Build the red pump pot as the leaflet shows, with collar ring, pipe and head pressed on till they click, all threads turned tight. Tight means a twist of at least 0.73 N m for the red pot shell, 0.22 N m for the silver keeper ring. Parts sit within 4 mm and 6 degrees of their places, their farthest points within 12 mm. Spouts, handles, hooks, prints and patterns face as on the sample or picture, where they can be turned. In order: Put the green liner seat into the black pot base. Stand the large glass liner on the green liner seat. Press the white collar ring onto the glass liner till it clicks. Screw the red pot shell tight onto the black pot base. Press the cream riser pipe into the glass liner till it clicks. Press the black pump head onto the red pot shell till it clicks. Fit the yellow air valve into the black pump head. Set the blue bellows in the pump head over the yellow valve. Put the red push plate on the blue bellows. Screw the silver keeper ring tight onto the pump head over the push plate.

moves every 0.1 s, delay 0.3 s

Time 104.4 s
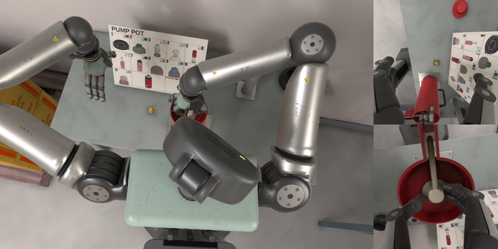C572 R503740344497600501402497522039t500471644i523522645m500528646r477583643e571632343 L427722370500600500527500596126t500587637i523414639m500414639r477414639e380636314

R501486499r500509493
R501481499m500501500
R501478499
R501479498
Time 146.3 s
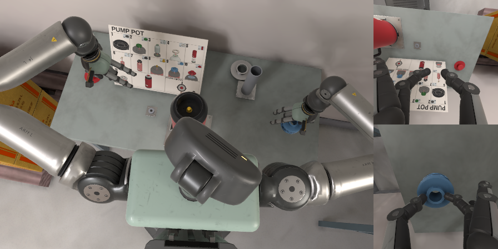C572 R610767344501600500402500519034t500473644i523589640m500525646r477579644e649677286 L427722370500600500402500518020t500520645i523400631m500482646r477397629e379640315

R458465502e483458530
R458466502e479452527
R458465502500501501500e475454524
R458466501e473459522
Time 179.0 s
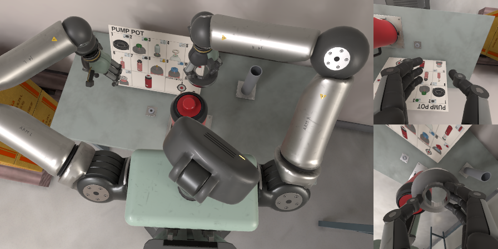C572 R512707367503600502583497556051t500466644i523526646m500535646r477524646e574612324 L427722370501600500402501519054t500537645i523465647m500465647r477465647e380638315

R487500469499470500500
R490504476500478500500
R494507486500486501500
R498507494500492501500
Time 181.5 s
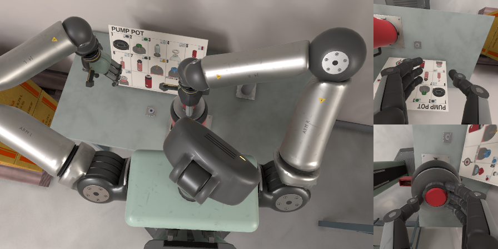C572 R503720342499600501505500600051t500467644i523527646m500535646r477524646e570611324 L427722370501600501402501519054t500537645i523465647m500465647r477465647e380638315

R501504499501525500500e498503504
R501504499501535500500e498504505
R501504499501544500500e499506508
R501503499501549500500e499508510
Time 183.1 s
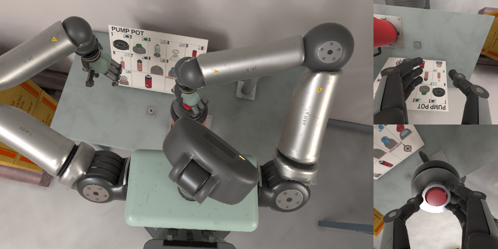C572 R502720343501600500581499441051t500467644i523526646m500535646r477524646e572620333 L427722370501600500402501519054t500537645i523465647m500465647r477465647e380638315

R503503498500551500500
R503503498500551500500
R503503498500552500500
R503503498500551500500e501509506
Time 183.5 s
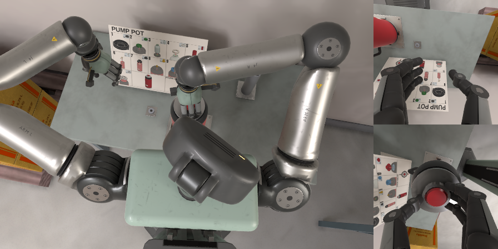C572 R502720343501600499508498400051t500467644i523526646m500535646r477524646e573624337 L427722370501600500402501519054t500537645i523465647m500465647r477465647e380638315

R502503497500547499500e500503502
R502503497500541499500e499497497
R502503497500530500500
R502503497500519500500
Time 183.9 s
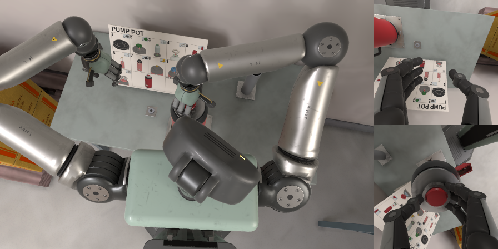C572 R502720343500600498437498423051t500467644i523526646m500535646r477524646e575628339 L427722370501600500402501519054t500537645i523465647m500465647r477465647e380638315

R502503497500510499500
hold
hold
hold
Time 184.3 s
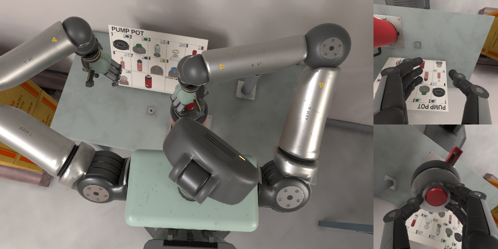C572 R503720343499600498410498457051t500467644i523526646m500535646r477524646e576628339 L427722370501600501402501519054t500537645i523465647m500465647r477465647e380638315

Rt500526492i500486496m500482497r500489497
Rt500509498i500495499m500494499r500496499
Rt500499500i500501500m500500501r500501500
Rm500501500
Ri500501500m500501500r500501500
Rt500501500i500501500m500502500r500501500
Rt500498500i500503500m500504500r500504500
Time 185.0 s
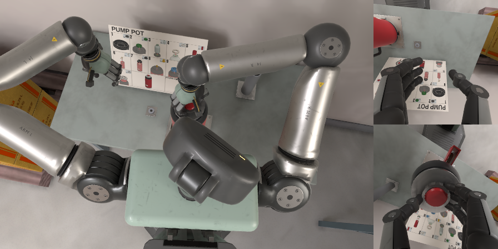C572 R502720343499600498408499462054t500464644i523527646m500536646r477525646e576628339 L427722370501600500402501519054t500537645i523465647m500465647r477465647e380638315

Rt500493500i500510500m500508500r500511500
Rt500489501i500517501m500512501r500519501
Rt500488501i500518500m500513501r500520501
Rt500489501i500516500m500512501r500518501
Rt500492500m500509500r500514500
Rt500498500i500501500m500502500r500506500
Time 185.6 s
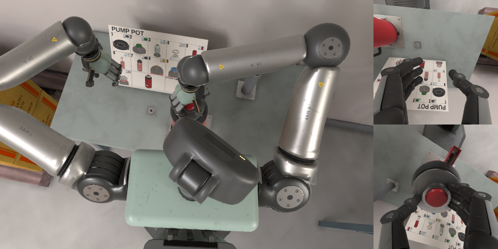C572 R503720343499600498408499462066t500459644i523537646m500542646r477536646e576628339 L427722370501600501402501519054t500537645i523465647m500465647r477465647e380638315

R501498498t500503500m500499500r500499500
R501493498500499500500t500516499i500490500m500491500r500490500
R501493499500493500500t500529495i500484499m500484499r500483499e499493496
R501496499500485500500t500536491i500480498m500480498r500479498
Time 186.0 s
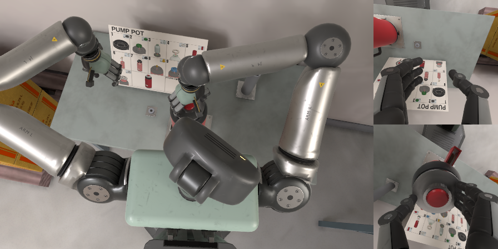C572 R503720343499600498408498462079t500452645i523548646m500548646r477547646e576628339 L427722370501600500402501519054t500537645i523465647m500465647r477465647e380638315

R501498498500473500500t500492501i500502501m500501501r500503501
R500499498500462500500t500486502i500506501m500502500r500507501
R500500498500454500500t500480502i500510501m500504500r500511501e495492494
R501500499500449500500r500505500
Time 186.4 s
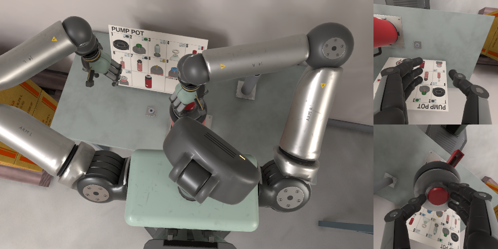C572 R503718343499600498415498447048t500473643i523532645m500538646r477532645e576626337 L427722370501600501402501519054t500537645i523465647m500465647r477465647e380638315

R501499499500446500500t500495500m500502500
R501499499500446500500t500501500e495491492
R501499499500447500500
R501499498500447500500
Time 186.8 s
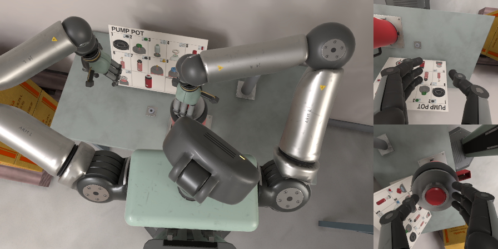C572 R503718343501600498470498405070t500454645i523541646m500542646r477542647e575622335 L427722370501600500402501519054t500537645i523465647m500465647r477465647e380638315

R501499498500447500500e495491492
R501500499499446500500
R501500499499446500500
R500499499500447500500e494490490
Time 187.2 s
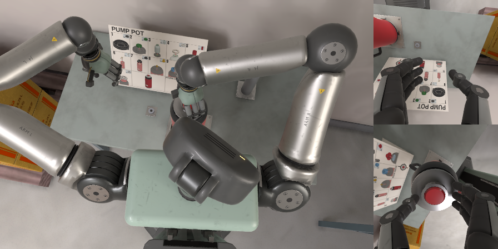C572 R503718342502600499548498412069t500456645i523542646m500542646r477542647e573619332 L427722370501600500402501519054t500537645i523465647m500465647r477465647e380638315

R501499499500447500500
R501499498500446500500
R501499498500446500500
R501499499500446500500e495491489
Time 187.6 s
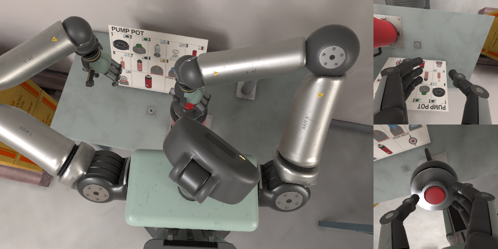C572 R503718343502600500596498474069t500456645i523542646m500542646r477542647e570614328 L427722370501600500402501519054t500537645i523465647m500465647r477465647e380638315

R501500499500447499500
R501499499500446500500
R501499499500447500500
R501499499500448500500e496492490
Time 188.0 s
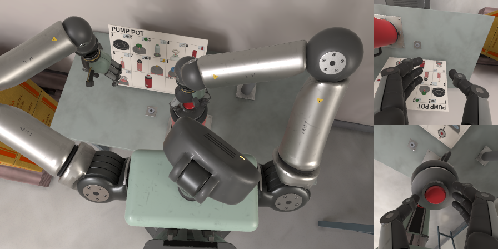C572 R503718343502600501586498552069t500456645i523542646m500542646r477542647e569611323 L427722370501600500402501519054t500537645i523465647m500465647r477465647e380638315

R501500499500451500500
R501500498500456500500
R501502498500467500500
R501504499500479500500
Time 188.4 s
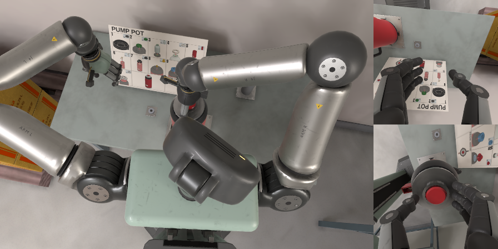C572 R503718343500600502524498597069t500456645i523542646m500542646r477542647e567607319 L427722370501600500402501519054t500537645i523465647m500465647r477465647e380638315

R501505499500490500500
hold
hold
R501500499
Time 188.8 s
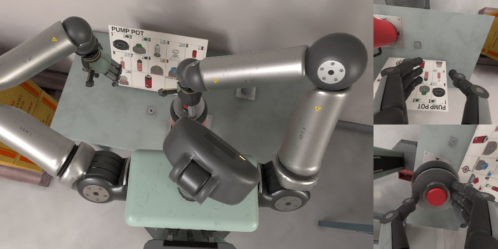C572 R502720342499600502481498598069t500456645i523542646m500542646r477542647e567606317 L427722370501600500402501519054t500537645i523465647m500465647r477465647e380638315

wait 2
Rt500503500i500496500m500496500r500497500
Rt500507500i500493500m500493500r500493500
Rt500510500i500490500m500490500r500490500
Rt500512500i500489500m500489500r500489500
Rt500512500i500488500m500501500r500488500
Rt500512500i500495500m500502500r500495500
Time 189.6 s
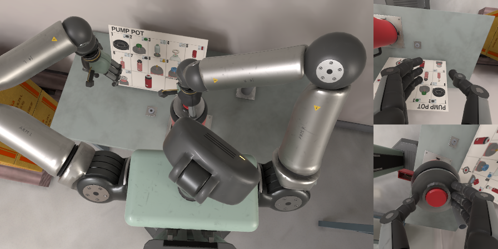C572 R503720342499600502480498598065t500457645i523539646m500539646r477540647e566606318 L427722370501600500402501519054t500537645i523465647m500465647r477465647e380638315

Rt500500499i500495500r500495500
Rt500507498i500497499m500494499r500496499
Rt500520494i500489497m500487498r500488497
Rt500533488i500484495m500481497r500483495
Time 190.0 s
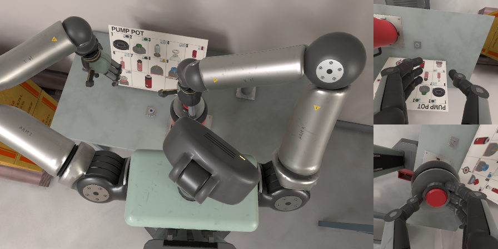C572 R502720342499600502480498598054t500466646i523528647m500537647r477529647e566606318 L427722370501600500402501519054t500537645i523465647m500465647r477465647e380638315

R502500498501503500500t500536486i500482495m500481496r500481494
R501500499501509500500i500482495m500480496
R501500499500519500500
R501500499500530500500e499503504
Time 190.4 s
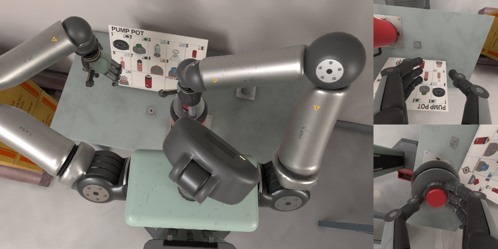C572 R503720342500600502481498598050t500467644i523527646m500535646r477527646e566606318 L427722370501600500402501519054t500537645i523465647m500465647r477465647e380638315

R501500499501540501500
R501500500501546501500
R501500500500550501500
R501500500500551500500e499507510
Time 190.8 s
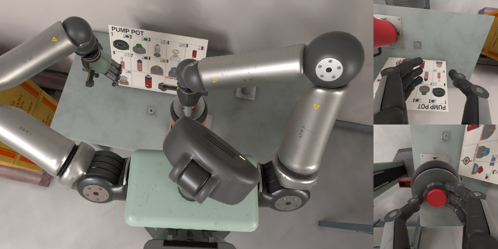C572 R502720342501600502515498599050t500468644i523526646m500535646r477527646e566607319 L427722370501600500402501519054t500537645i523465647m500465647r477465647e380638315

R501500500501551500500
R501500499501551500500
R501500499501551501500
R502500500500551501500e502508509
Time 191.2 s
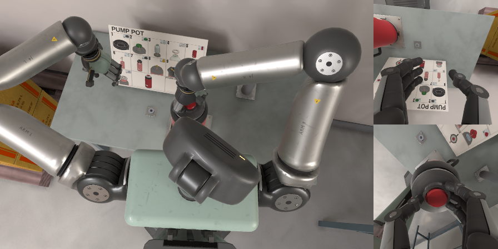C572 R502720343502600501578498562050t500468644i523526646m500535646r477527646e568610323 L427722370501600501402501519054t500537645i523465647m500465647r477465647e380638315

R502500499500550501500
R502500499501551500500
R502500499501551500500
R502501499500551501500e504509509
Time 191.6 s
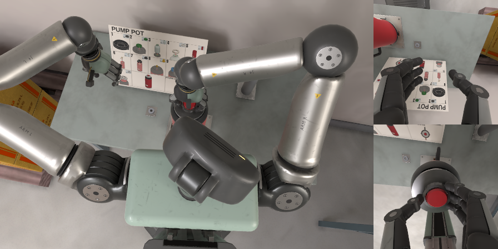C572 R502720343502600500600498491050t500468644i523526646m500535646r477527646e569613327 L427722370501600500402501519054t500537645i523465647m500465647r477465647e380638315

R502501499500551501500
R502500498501551501500
R502500498501551501500
R502501498501550501500e505510507
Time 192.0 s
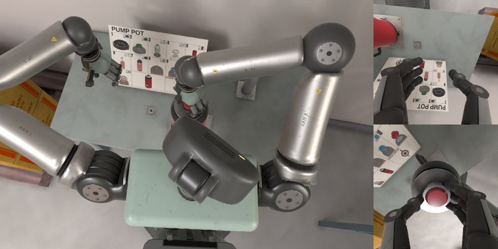C572 R503720343502600499565498424050t500468644i523526646m500535646r477527646e571617331 L427722370501600500402501519054t500537645i523465647m500465647r477465647e380638315

R502501498501551500500
R502501498501550500500
R502501498501551501500e505509507
R502501498501551501500
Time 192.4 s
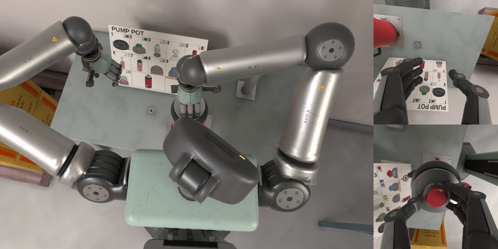C572 R503721343500600498495498400050t500468644i523526646m500535646r477527646e574621334 L427722370501600500402501519054t500537645i523465647m500465647r477465647e380638315

R502501497501551500500
R502501497501550500500e501507505
R501501497501549500500
R501501497501547500500
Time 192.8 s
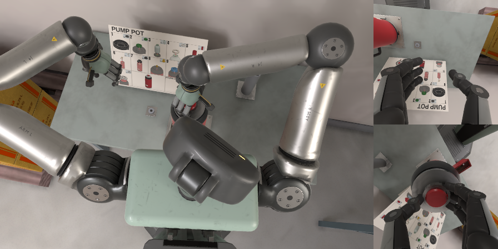C572 R503721343499600498427498432050t500468644i523526646m500535646r477527646e576625337 L427722370501600500402501519054t500537645i523465647m500465647r477465647e380638315

R501501497501539500500
R501501498500529500500
R501501498500521499500e496497499
R501501498501516499500e495489493
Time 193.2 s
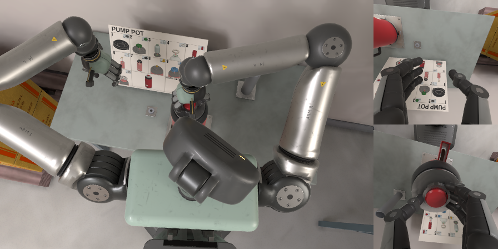C572 R503721343498600500400498496050t500468644i523526646m500535646r477527646e577629339 L427722370501600500402501519054t500537645i523465647m500465647r477465647e380638315

R501501498501512499500e496490493
R501500498500511500500
R501500498500508500500
hold
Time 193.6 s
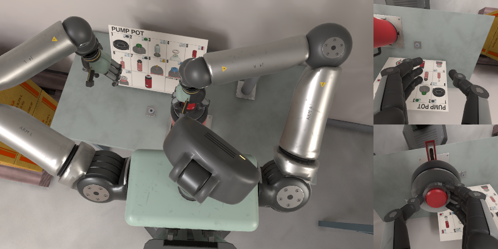C572 R503721343498600501404498526050t500468644i523526646m500535646r477527646e577628339 L427722370501600500402501519054t500537645i523465647m500465647r477465647e380638315

hold
hold
R501501498500503499500
R501501499500506499500
R501500498500506500500
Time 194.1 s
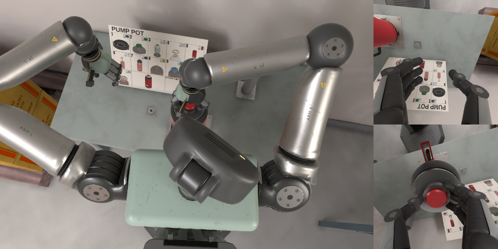C572 R503721343498600501406498534050t500468644i523526646m500535646r477527646e577627338 L427722370501600500402501519054t500537645i523465647m500465647r477465647e380638315

R501500498500506500500
hold
hold
R501500498500503499500
